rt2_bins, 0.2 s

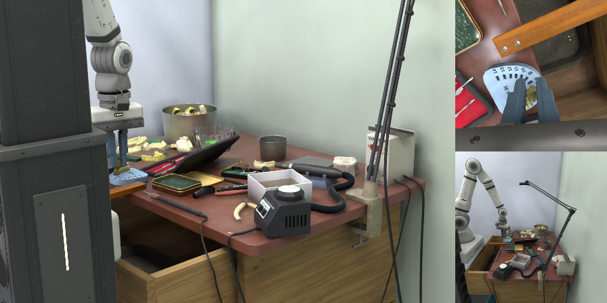R 190 -287 57, 0 0 -100, 18 98 0, 11. Base. Camera -1098 339 469, 78 -56 -27, -58 -81 -2

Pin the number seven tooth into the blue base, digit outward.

0 133 127 121 128 128 128 254 128 128 128
